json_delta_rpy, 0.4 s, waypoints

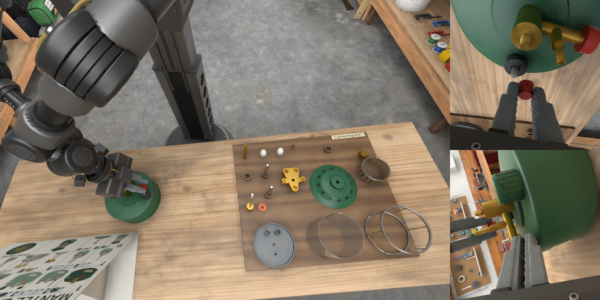R 473 -17 85, 35 89 -30, -11 -27 -96, 3. L 511 96 124, -5 37 -93, -99 -11 0, 17. Base. Camera 651 413 735, -43 -13 -89, -17 98 -6

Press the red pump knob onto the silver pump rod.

{"right": {"position": {"x": 0.8, "y": -2.4, "z": -2.9}, "rotation": {"roll": -0.5, "pitch": 0.3, "yaw": -0.3}, "grip": 0.06}, "left": {"position": {"x": 16.0, "y": -0.6, "z": -0.3}, "rotation": {"roll": 0.0, "pitch": 0.0, "yaw": 0.5}, "grip": 0.00}}
